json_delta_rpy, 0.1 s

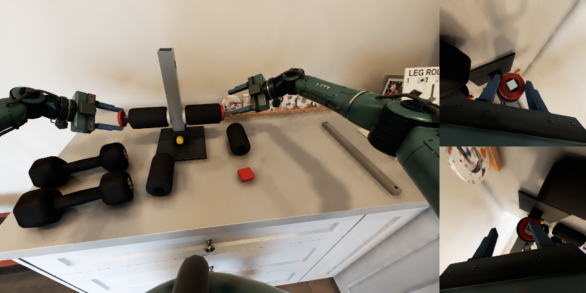R 699 -129 149, 36 82 -44, -76 -2 -65, 66. L 669 263 126, 45 -71 -55, 76 -1 65, 52. Base. Head -7 40. Camera 114 -10 442, 76 -9 -64, -12 -99 0

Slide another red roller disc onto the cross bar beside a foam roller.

{"left": {"position": {"x": -0.3, "y": -0.4, "z": 0.0}, "grip": 0.38}}
